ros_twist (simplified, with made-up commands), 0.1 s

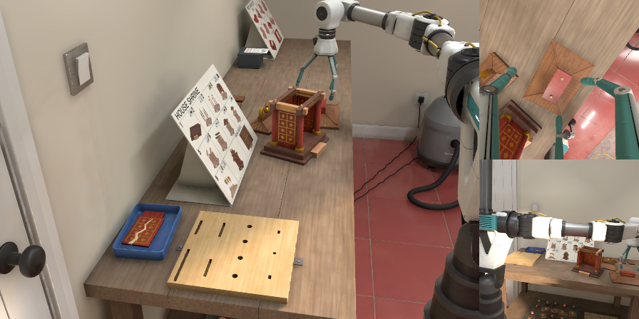R 401 -775 85, -1 0 -100, -100 -3 1, 135, tips 0 -104 196, 51 29 199, -51 29 199. Base. Camera 334 907 724, 20 -85 -49, -98 -22 -2

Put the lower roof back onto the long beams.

twist: {linear: {x: -0.004, y: -0.001, z: -0.041}, angular: {x: 0.00, y: 0.00, z: 0.00}}
gripper: {position: 0.131}
thumb: {thumb_x: 0.000, thumb_y: 0.071, thumb_z: 0.016}
index: {index_x: -0.028, index_y: -0.017, index_z: -0.002}
middle: {middle_x: 0.023, middle_y: -0.015, middle_z: 0.000}
cmd_vel: {linear: {x: 0.000, y: 0.000}, angular: {z: 0.00}}
